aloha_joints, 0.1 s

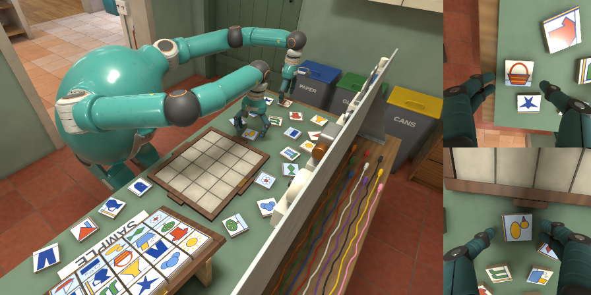R joints 131 24 -83 68 105 -89 -103, 522 96 46, 0 0 -100, -100 9 0, 73, tips 0 -46 146, 12 45 147, -12 45 147. L joints 103 76 -57 76 -88 102 -74, 588 376 60, 0 0 -100, -16 -99 0, 74, tips 0 46 145, 12 -45 147, -12 -45 147. Torso joints 365. Base. Camera 701 -652 657, -27 68 -68, 92 38 2
[1.791, 1.333, -0.997, 1.334, -1.537, 1.775, -1.298, 0.59, 0.000, 0.046, 0.145, 0.012, -0.045, 0.147, -0.012, -0.045, 0.147, 2.284, 0.419, -1.441, 1.191, 1.824, -1.549, -1.792, 0.58, 0.000, -0.046, 0.146, 0.012, 0.045, 0.147, -0.012, 0.045, 0.147, 0.365, 0.000, 0.000, 0.000]

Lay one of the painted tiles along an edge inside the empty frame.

[1.791, 1.333, -0.997, 1.334, -1.537, 1.775, -1.299, 0.59, 0.000, 0.046, 0.145, 0.012, -0.045, 0.146, -0.012, -0.045, 0.146, 2.274, 0.418, -1.444, 1.196, 1.816, -1.540, -1.788, 0.59, 0.000, -0.046, 0.146, 0.012, 0.045, 0.147, -0.012, 0.045, 0.147, 0.365, 0.000, 0.000, 0.000]
